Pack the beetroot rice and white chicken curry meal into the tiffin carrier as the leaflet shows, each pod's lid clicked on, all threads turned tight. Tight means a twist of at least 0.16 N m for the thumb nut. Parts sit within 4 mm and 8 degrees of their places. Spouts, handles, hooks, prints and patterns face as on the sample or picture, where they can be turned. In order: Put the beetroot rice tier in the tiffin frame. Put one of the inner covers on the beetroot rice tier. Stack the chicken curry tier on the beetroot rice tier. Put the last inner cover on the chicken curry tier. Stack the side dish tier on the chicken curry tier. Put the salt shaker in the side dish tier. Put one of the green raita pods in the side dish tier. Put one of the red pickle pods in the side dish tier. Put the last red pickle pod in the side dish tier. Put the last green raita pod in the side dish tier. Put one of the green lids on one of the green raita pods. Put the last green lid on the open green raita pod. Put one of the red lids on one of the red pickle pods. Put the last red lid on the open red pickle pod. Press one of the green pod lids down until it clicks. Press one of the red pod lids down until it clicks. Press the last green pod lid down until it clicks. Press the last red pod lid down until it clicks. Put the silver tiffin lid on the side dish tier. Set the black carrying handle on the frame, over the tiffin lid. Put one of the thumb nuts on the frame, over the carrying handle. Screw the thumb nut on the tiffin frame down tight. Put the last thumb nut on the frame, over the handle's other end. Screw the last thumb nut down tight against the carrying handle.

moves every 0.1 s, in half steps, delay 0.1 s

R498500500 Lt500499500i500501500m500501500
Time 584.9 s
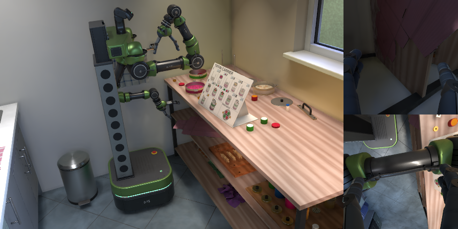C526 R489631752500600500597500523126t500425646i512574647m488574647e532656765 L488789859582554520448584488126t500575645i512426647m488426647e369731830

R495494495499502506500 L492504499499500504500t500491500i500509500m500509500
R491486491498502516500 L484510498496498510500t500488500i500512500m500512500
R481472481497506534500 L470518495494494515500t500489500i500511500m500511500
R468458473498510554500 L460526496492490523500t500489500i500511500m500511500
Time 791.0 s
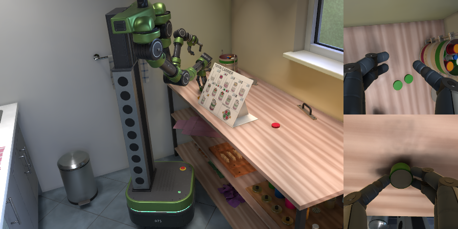C526 R546726820501600498548498412033t500474644i512524646m488524647e505671733 L543679890525587544596471504041t500530645i512472646m488472646e491697808

R498506498
hold
hold
Rt500507498i500493498m500493498
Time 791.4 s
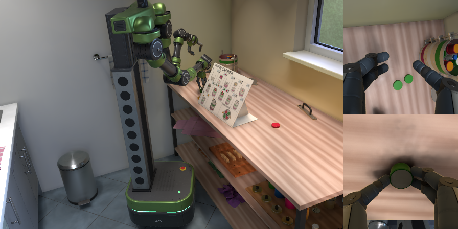C526 R546728820501600498548498412033t500475644i512524646m488524647e505671733 L543679890525587544596471504041t500530645i512472646m488472646e491697808

Rt500499500i500499500m500499500 L500498498500502500500
Rt500499500i500501500m500502500
Rt500498500i500503500m500503500 L498498498
Rt500497500i500504500m500504500
R498500498t500494500i500506500m500507500
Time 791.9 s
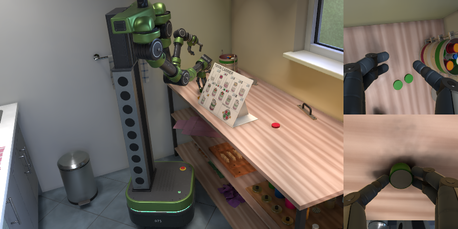C526 R546729820501600498548497412038t500472645i512527646m488526647e505671733 L543679890525587543596471503041t500530645i512472646m488472646e491697809

Rt500495501m500505500
Rt500497501
R498494498 L498498498502502502500
R500476498 L500502502515508511500
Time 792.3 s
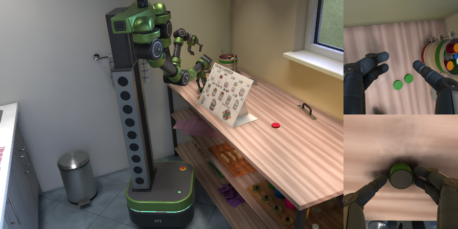C526 R546729820501600498548497412048t500467645i512532647m488532647e505671733 L543679890525587543596471503041t500530645i512472646m488472646e491697809

R507454496 L504504507532518524500
R533432493503506497500 L508504509547530537500
R563416489509510494500 L512502510554538544500
R594404480512516491500 L518500506557544547500
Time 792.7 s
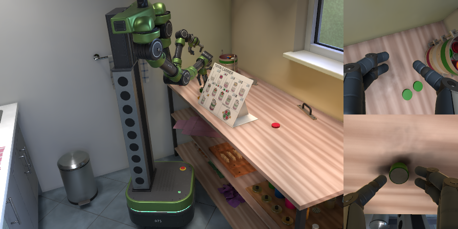C526 R549720819502600499546498411048t500467646i512532646m488532647e506671733 L544680892518580558598488487041t500530645i512472646m488472646e491698806

R611398472514518491500 L523498503555546548500
R617396465514520491500 L526494498555546546500
R617394456514518489500 L529490494552546544500
R613394447514520489500 L530490487548546543500
